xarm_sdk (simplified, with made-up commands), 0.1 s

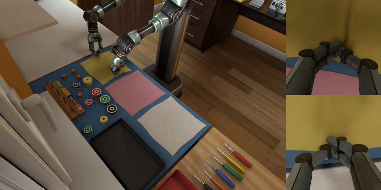R 519 -106 19, 15 26 -95, 99 0 15, 0, tips 0 0 142, 12 -4 144, -12 -4 144. L 526 99 20, 15 -26 -95, -99 0 -15, 0, tips 0 12 145, 12 3 145, -12 0 146. Base. Camera 1011 806 837, -46 -44 -77, -73 68 5
right.set_servo_cartesian([519.1, -106.0, 18.6, 171.0, -14.9, 92.5])
right.set_gripper_position(0)
right.move_thumb(0.0, 0.5, 142.4)
right.move_index(11.5, -4.4, 143.7)
right.move_middle(-11.5, -4.2, 144.0)
left.set_servo_cartesian([526.1, 98.7, 19.8, -171.0, -14.9, -92.1])
left.set_gripper_position(0)
left.move_thumb(0.0, 11.6, 145.4)
left.move_index(11.5, 3.3, 144.5)
left.move_middle(-11.5, -0.2, 145.8)
base.move(0.0, 0.0, 0.0)

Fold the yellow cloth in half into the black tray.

right.set_servo_cartesian([519.9, -106.1, 18.5, 172.0, -15.0, 92.3])
right.set_gripper_position(164)
right.move_thumb(0.0, -29.5, 145.4)
right.move_index(11.5, 26.6, 146.7)
right.move_middle(-11.5, 25.8, 147.0)
left.set_servo_cartesian([526.1, 99.3, 17.7, -172.2, -14.7, -91.8])
left.set_gripper_position(195)
left.move_thumb(0.0, 31.6, 145.4)
left.move_index(11.5, -28.7, 146.5)
left.move_middle(-11.5, -29.2, 146.8)
base.move(-0.1, -0.2, 0.0)
